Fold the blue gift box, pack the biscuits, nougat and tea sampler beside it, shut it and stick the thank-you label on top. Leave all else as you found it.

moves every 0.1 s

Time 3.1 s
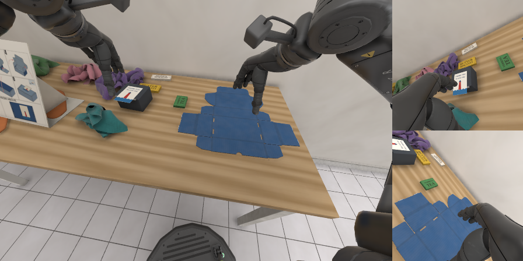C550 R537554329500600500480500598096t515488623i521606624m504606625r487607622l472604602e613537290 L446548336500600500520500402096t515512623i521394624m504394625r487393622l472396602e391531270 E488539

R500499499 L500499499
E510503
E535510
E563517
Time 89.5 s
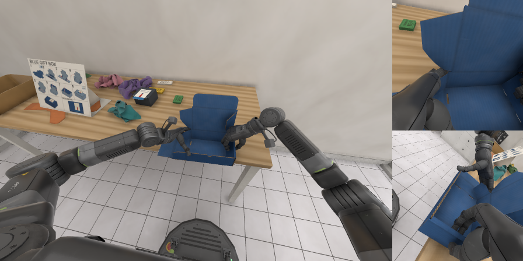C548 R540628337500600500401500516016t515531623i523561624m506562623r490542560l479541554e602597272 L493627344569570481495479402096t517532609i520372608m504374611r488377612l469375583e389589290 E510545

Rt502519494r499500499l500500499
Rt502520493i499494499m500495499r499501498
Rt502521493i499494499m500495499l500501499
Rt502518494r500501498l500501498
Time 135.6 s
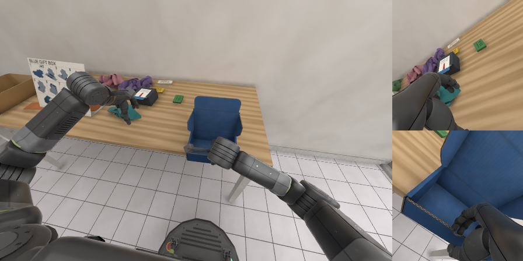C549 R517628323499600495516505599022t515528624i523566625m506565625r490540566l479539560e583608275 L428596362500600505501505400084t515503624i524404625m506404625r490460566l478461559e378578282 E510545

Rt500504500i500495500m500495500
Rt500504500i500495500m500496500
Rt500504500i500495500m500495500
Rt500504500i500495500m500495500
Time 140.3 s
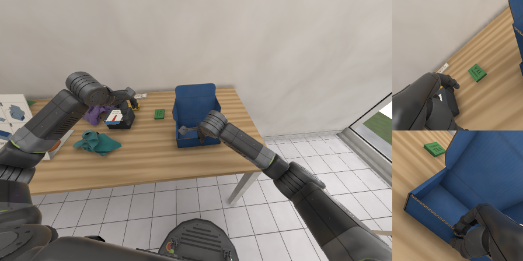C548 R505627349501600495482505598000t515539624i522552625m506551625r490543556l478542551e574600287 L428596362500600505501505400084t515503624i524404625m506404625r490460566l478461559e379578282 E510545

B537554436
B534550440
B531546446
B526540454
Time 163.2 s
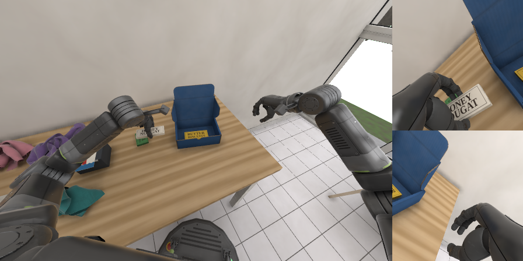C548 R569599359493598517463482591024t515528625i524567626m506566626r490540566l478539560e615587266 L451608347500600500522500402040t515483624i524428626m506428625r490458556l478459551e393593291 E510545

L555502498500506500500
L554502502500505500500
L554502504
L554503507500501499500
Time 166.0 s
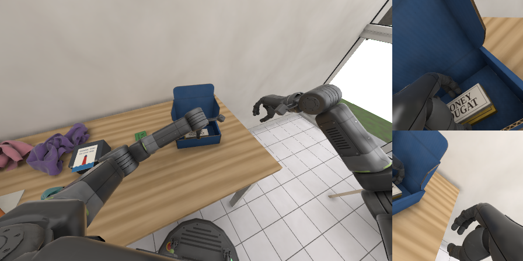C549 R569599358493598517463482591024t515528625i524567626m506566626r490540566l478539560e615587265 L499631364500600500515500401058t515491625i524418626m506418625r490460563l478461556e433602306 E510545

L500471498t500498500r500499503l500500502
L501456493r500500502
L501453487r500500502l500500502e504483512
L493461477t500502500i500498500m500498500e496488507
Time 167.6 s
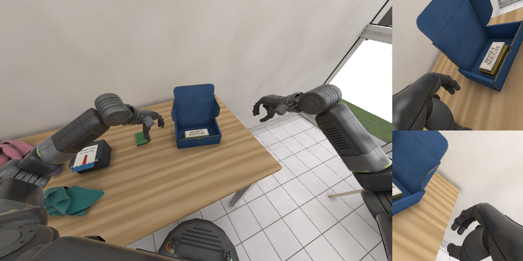C549 R569599359493598517463482591024t515528625i524567626m506566626r490540566l478539560e615587266 L452608346499600499455499410075t515498625i524408626m506408625r490460566l479461560e382585283 E510545

L473497506500535499500
L474497510500534499500t500502500i500498500m500498500
L475497513500534499500
L475500516501532499500t500502500i500498500m500498500
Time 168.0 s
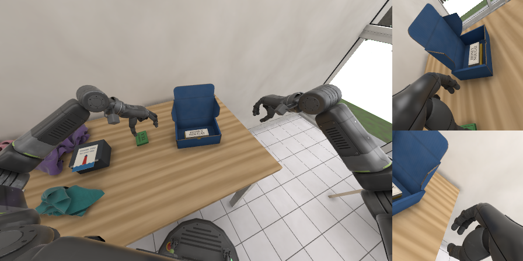C549 R569599359493598517463482591024t515528625i524567626m506566626r490540566l478539560e615587266 L441607351500600500419500442079t515501625i524406626m506406625r490460566l479461560e376578278 E510545

L474506518501527500500
L471516520500518500500
L467527522500509500500
L473526517
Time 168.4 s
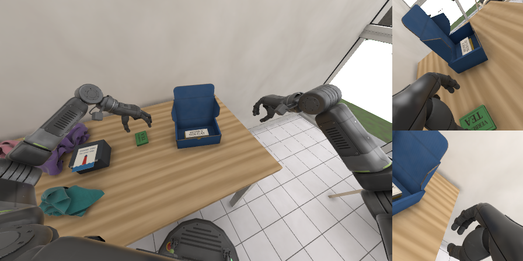C549 R569599359493598517463482591024t515528625i524567626m506566626r490540566l478539560e615587265 L429615359501600500408501461082t515502625i524405626m506405625r490460566l479461560e379581282 E510545

L486514508
L497502501
hold
hold
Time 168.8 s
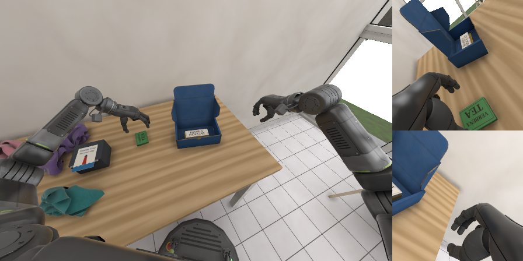C549 R569599359493598517463482591024t515528625i524567626m506566626r490540566l478539560e615587266 L427617361501600500408500461082t515502625i524405626m506405625r490460566l479461560e380582282 E510545

hold
hold
hold
L500498499
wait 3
L497512502
L494526506
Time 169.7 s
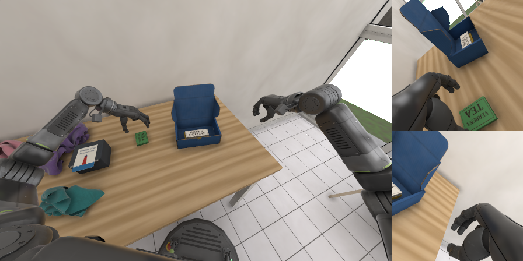C549 R569599359493598517463482591024t515528625i524567626m506566626r490540566l478539560e615587266 L426618361500600500408500461082t515502625i524405626m506405625r490460566l479461560e380583282 E510545

L494535506
L495533505
L497528502
L499520500
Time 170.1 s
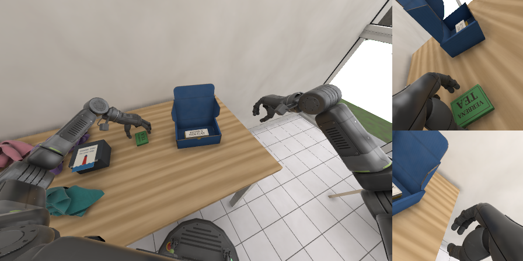C549 R569599359493598517463482591024t515528625i524567626m506566626r490540566l478539560e615587265 L424632363501600500408500461082t515502625i524405626m506405625r490460566l479461560e383588282 E510545

L501512499
hold
hold
L500499499t500498500i500502500m500503501
Lt500496500i500504500m500506501
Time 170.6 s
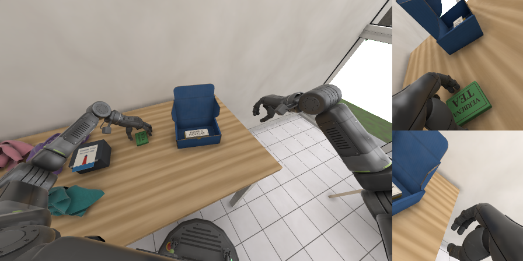C549 R569599359493598517463482591024t515528625i524567626m506566626r490540566l478539560e615587266 L424636364501600500408501461081t515501625i524405626m507405625r490460566l479461560e384589282 E510545

Lt500496500m500505500
Lt500496500i500504500m500505500
Lt500496500i500504500m500505500
Lt500496500i500504500m500505500
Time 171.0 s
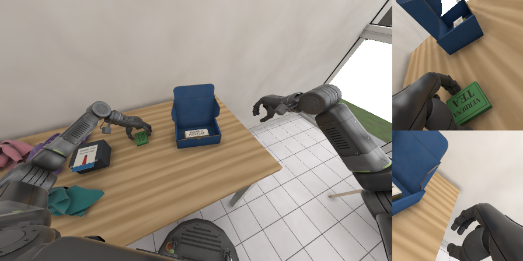C549 R569599359493598517463482591024t515528625i524567626m506566626r490540566l478539560e615587266 L424636364501600500408501461071t515496625i524411626m507410625r490460566l479461560e383589282 E510545

Lt500496500i500504500m500505500
Lt500496500i500504500m500505500
Lt500496500i500504500m500505500
Lt500496500i500504500m500505500
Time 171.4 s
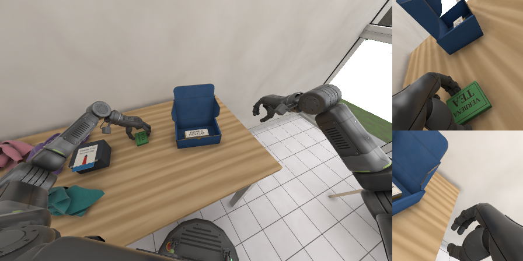C549 R569599359493598517463482591024t515528625i524567626m506566626r490540566l478539560e615587266 L424636364500600500408500461062t515493625i524416626m507415625r490460566l479461560e383589282 E510545

Lt500496500i500504500m500505500
Lt500496500i500505500m500505500
Lt500496500i500505500m500505500
Lt500501500i500505500m499500500
Lt500497500i500501500m500501500
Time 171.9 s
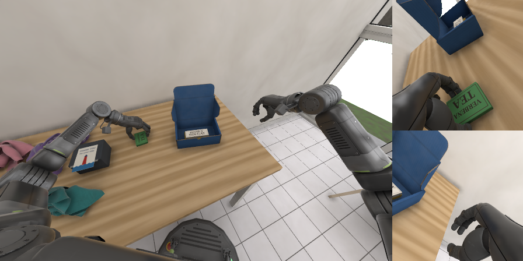C549 R569599359493598517463482591024t515528625i524567626m506566626r490540566l478539560e615587266 L424636364501600500408500461056t515491625i524420626m506420625r490460566l479461560e383589282 E510545

Lt501491499i499503499m500503499r500500498l500500498
Lt501484499i499505499m500506499r500500497
Li499507499m500507499r500500497l501500497
L501496499t501484499i500508500m500508499r500500497
L501480499i500508499r500500497l501500498
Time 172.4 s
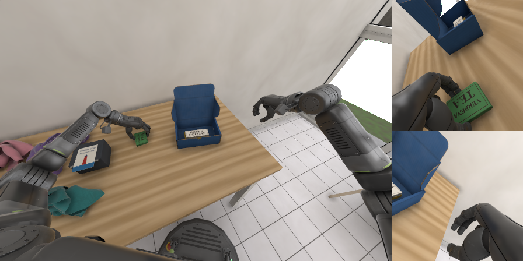C549 R569599359493598517463482591024t515528625i524567626m506566626r490540566l478539560e615587266 L424635364500600500408500461053t515489624i524420625m507421625r490460563l479461557e384589282 E510545

L500462500r500500497l500500498
L500452500t500485498i499508499r500500497l500500498
L503452498
L509457492r500499497l500499498
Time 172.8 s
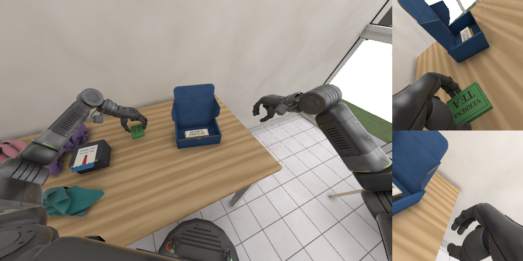C549 R569599359493598517463482591024t515528625i524567626m506566626r490540566l478539560e615587266 L424619364500600500408500461052t515489624i524421625m507421625r490460559l479461554e382583284 E510545

L517462486
L527472479
L531481477m499508498r499499499l500499499
L522490483
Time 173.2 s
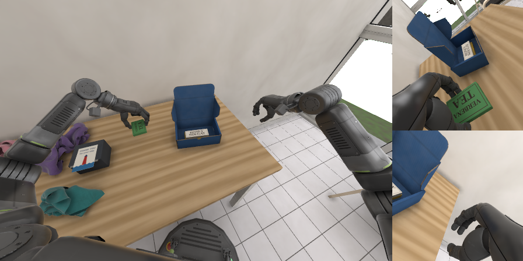C549 R569599359493598517463482591024t515528625i524567626m506566626r490540566l478539560e615587266 L434607356500600500408500461052t515489624i524421625m506421625r490459557l479459552e379580283 E510545

hold
L501499499t501484498r500499499l500499499
hold
hold
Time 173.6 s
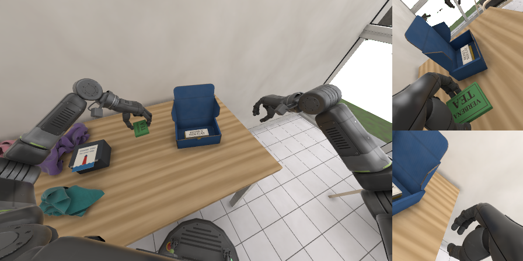C549 R569599359493598517463482591024t515528625i524567626m506566626r490540566l478539560e615587266 L436606355500600500408500461052t515489624i524421625m506421625r490458556l478458551e379580282 E510545

L511500490500486501500e492494490
L523501482500471501500
L529501478500465500500
L531501480500464499500
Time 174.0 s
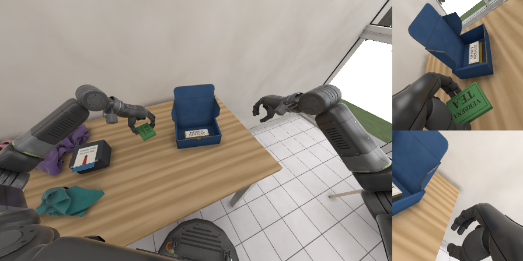C548 R569599359493598517463482591024t515528625i524567626m506566626r490540566l478539560e615587266 L443607350499600500425499434052t515489624i524421625m506421625r490458556l478458551e376578278 E510545

L532501486500464499500
L534501491500464500500
L534501496500464500500
L535501498500464500500
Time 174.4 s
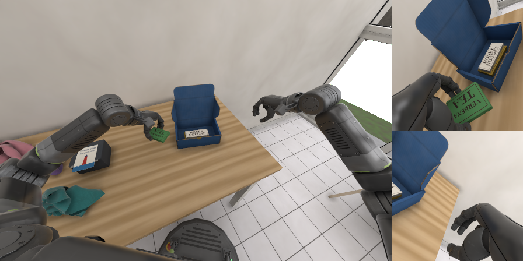C548 R569599359493598517463482591024t515528625i524567626m506566626r490540566l478539560e615587266 L456608345500600499467499406052t515489624i524421625m506421625r490458556l478458551e384586285 E510545

L535500500500464500500
L537500501500466500500
L543501503500476501500
L550503506500487501500
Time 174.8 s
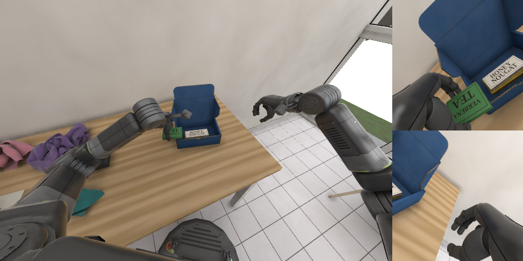C549 R569599359493598517463482591024t515528625i524567626m506566626r490540566l478539560e615587266 L472609346501600500511500401052t515489624i524421625m506421625r490458556l478458551e406595300 E510545

L554504510
L554505515
L546507525
L537512534
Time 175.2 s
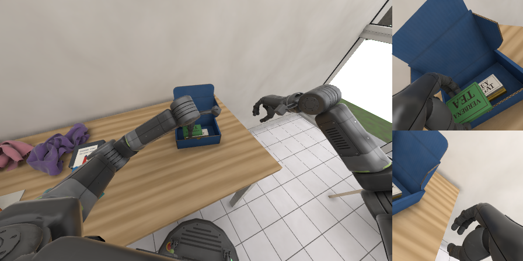C549 R569599359493598517463482591024t515528625i524567626m506566626r490540566l478539560e614587266 L493611353500600499515499401052t515489624i524421625m506421625r490458556l478458551e428596309 E510545

L523526532e520500505
L511539524e508507497
L502538512e500511493
L499527504
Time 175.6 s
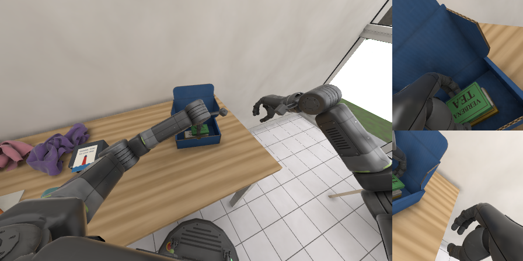C549 R569599358493598517463482591024t515528625i524567626m506566626r490540566l478539560e614587265 L500624363500600499515499401052t515489624i524421625m506421625r490458556l478458551e433598308 E510545

L498514499
L498504499
hold
hold
hold
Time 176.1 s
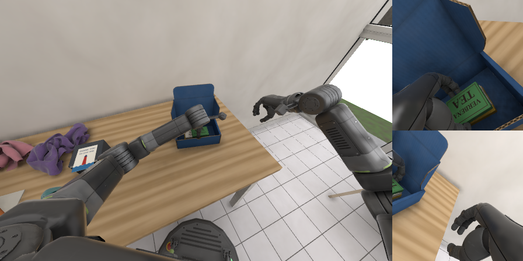C549 R569599359493598517463482591024t515528625i524567626m506566626r490540566l478539560e615587265 L500627363500600500514500401054t515490624i524420626m506421626r490458556l478458551e433599308 E510545

Lt500492500i500504500m500504500
Lt500499500i500500501m500500501
Lt500501500i500499500m500499500
Lt500501500i500498500m500499500
Lt500502500i500498499m500498499
Lt500502500i500497500m500497500
Lt500506500i500493500m500492500r500500503l501502502
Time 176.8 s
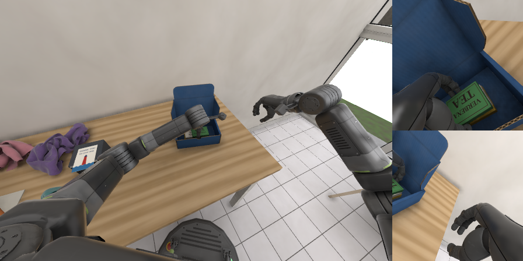C549 R569599358493598517463482591024t515528625i524567626m506566626r490540566l478539560e615587265 L500628363500600500515500401059t515492624i524418625m506418625r490458556l478458551e433600307 E510545

Lt500504500r500501504l500501503
Lt500502500i500496500r500503504l501502505
Lr500501505l500501504
L499491498r500501504
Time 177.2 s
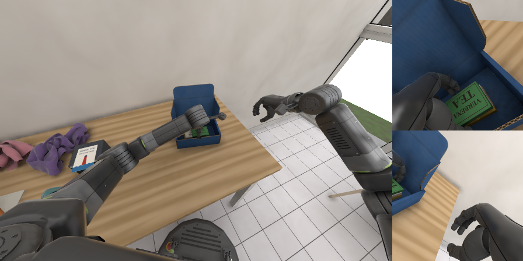C549 R569599358493598517463482591024t515528625i524567626m506566626r490540566l478539560e615587265 L500628363500600500515500401069t515496624i524412626m506411625r490460562l479460556e433600307 E510545

L500476497r500499503l500500502
L501464493r500500502
L502462487r500500502l500500502
L494468478500503500500
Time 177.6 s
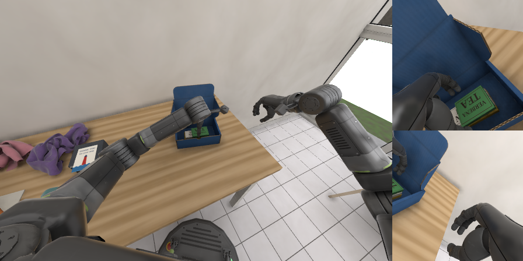C549 R569599358493598517463482591024t515528625i524567626m506566626r490540566l478539560e615587265 L500618361500600500515500401069t515496624i524412626m506411625r490460565l478460558e434596310 E510545

L479478469500509500500l501500501e472497496
L464486465500514500500
L455489467500516500500
L451490473499517500500
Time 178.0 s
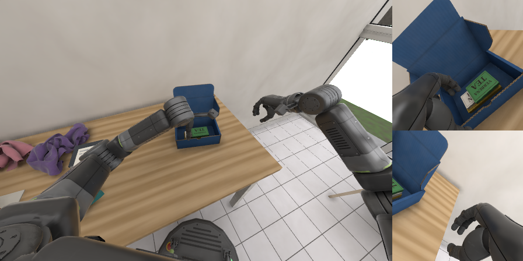C549 R569599358493598517463482591024t515528625i524567626m506566626r490540566l478539560e615587265 L488609348500600501498501400069t515496624i524412626m506411625r490460566l479460559e418596306 E510545

L449490477499517501500
L460492483499513501500
L480496491
L495498497499502500500
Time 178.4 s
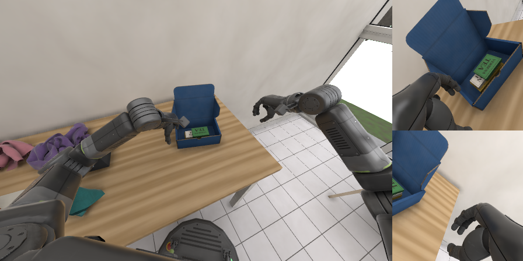C548 R569599359493598517463482591024t515528625i524567626m506566626r490540566l478539560e615587266 L473606341500600500481500402069t515496624i524412626m506411625r490460566l479460559e400593298 E510545

L500499500
L500499500
B500499501
B499495510
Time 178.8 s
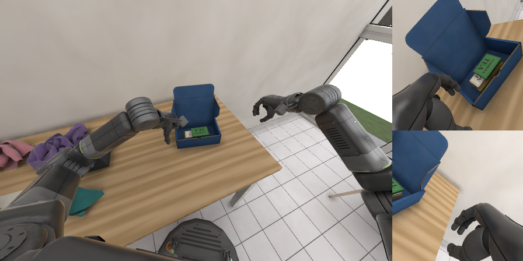C549 R569599359493598517463482591024t515528625i524567626m506566626r490540566l478539560e615587265 L473606341500600500480500402069t515496624i524412626m506411625r490460566l479460559e400593297 E510545

B499487525
B498478542
B498470555
B498465564
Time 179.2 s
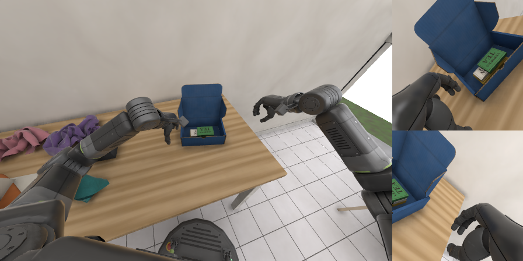C549 R569599358494598517463482591024t515528625i524567626m506566626r490540566l478539560e616587265 L473606341500600499480499402069t515496624i524412626m506411625r490460566l479460559e401593297 E510545

B498465564
B498467562
B499473551
B499480538
